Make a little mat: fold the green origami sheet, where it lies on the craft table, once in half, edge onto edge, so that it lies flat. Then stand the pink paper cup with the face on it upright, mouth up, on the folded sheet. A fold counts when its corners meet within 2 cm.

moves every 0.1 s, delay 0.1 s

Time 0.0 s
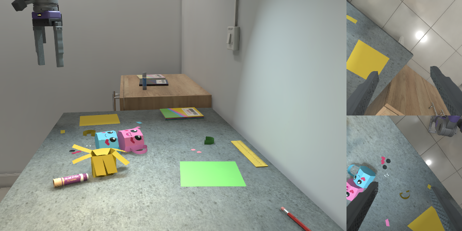C514 R410527497500600500420500560080e312451464 L379515589500600500420500560080e290464539

hold
R505502498500501499500
R512506495501503498500
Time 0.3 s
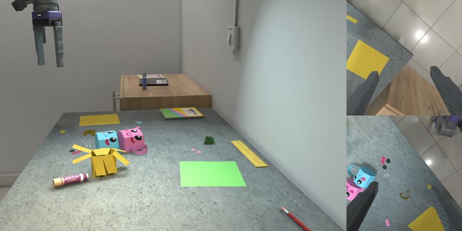C514 R410527497500600500420500560080e312451464 L379515589500600500420500560080e290464539

R523511489502506497500
R535516484502508495500
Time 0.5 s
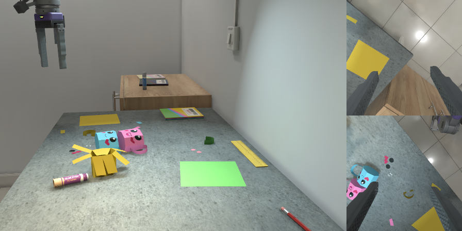C514 R414528495502600501422501563080e313451465 L379515589500600500420500560080e290464539

R544520480503510494500
R549523478503512493500
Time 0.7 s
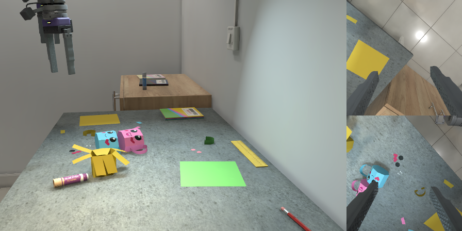C514 R423532491506600503427503568080e317451467 L379515589500600500420500560080e290464539

R551524476503513493500
R552524476503513492500
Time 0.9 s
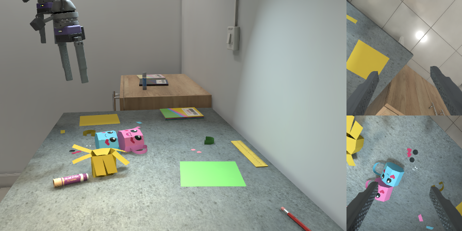C514 R434538486511599505434504575080e325451469 L379515589500600500420500560080e290464539

R552523476504512492500
R551523476504512492500
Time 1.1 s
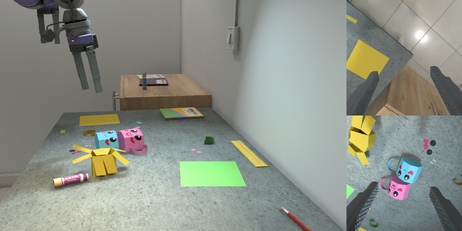C514 R445543481518598506442506581080e333452470 L379515589500600500420500560080e290464539

R551524475503513492500
R551524476503513493500
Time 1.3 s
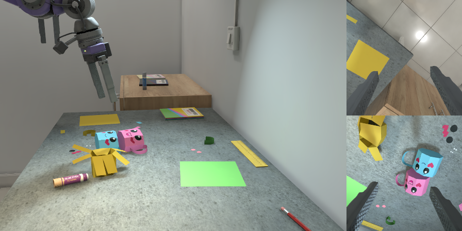C514 R457548476524597507450506586080e342453471 L379515589500600500420500560080e290464539

R551523476503512493500
R552523475503512492500
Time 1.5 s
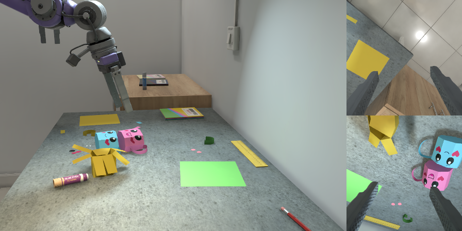C514 R468554470529595507459506591080e352456470 L379515589500600500420500560080e290464539

R552523475503513492500
R551523476503513492500
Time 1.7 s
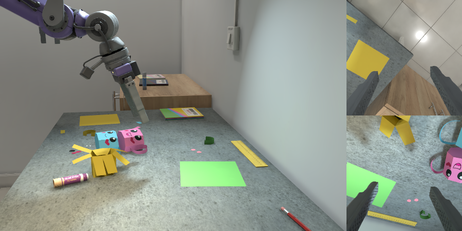C514 R480559465536593506468506595080e361460469 L379515589500600500420500560080e290464539

R551523476503512492500
R551523475504512493500
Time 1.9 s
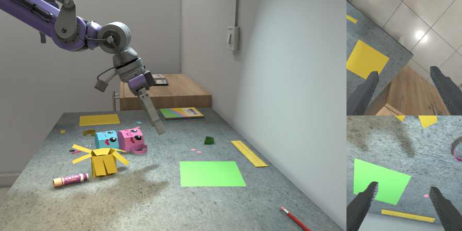C514 R491564459541591505478505597080e370465467 L379515589500600500420500560080e290464539

R548521476504512493500
R544520478503511493500
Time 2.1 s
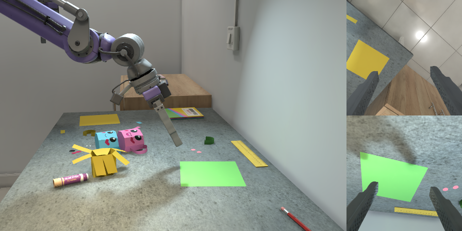C514 R503569454546589504487502599080e379471464 L379515589500600500420500560080e290464539

R535516483502509494500
R524510489501506496500
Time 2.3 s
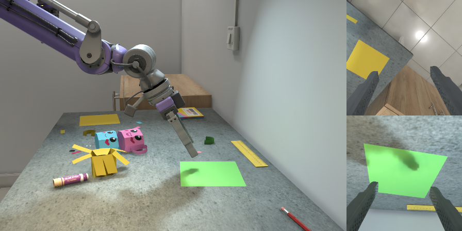C514 R512574449551586502495501600080e386478462 L379515589500600500420500560080e290464539

R513505494500503498500
R504502498500501499500
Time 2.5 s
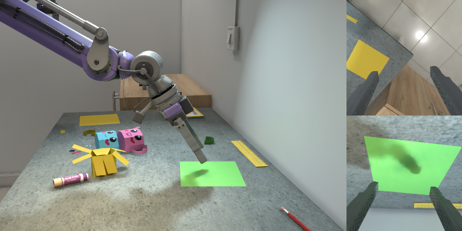C514 R516576447553585500499500600080e389482461 L379515589500600500420500560080e290464539

hold
R499499500
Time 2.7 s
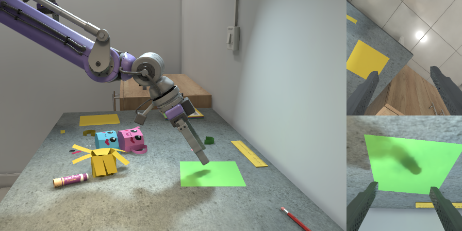C514 R517576447553585500500500600080e390483461 L379515589500600500420500560080e290464539

hold
hold
R504505501
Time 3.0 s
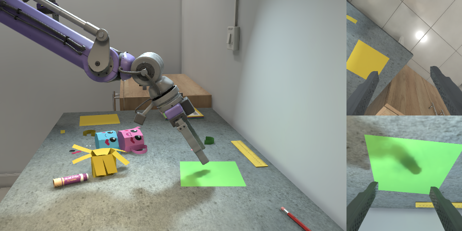C514 R517576447553585500500500600080e390483461 L379515589500600500420500560080e290464539

R509512503
R513518505
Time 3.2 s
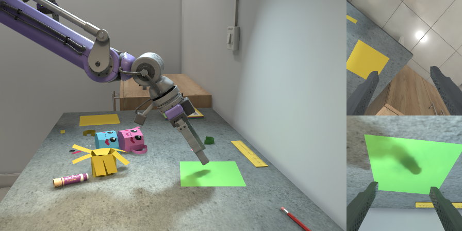C514 R517577447553585500500500600080e391484461 L379515589500600500420500560080e290464539

R515521506
R510518505
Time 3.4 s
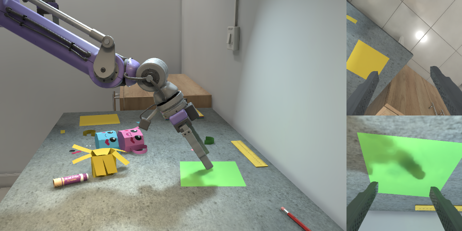C514 R520580448553585500500500600080e393488461 L379515589500600500420500560080e290464539

R504513502
R501507500
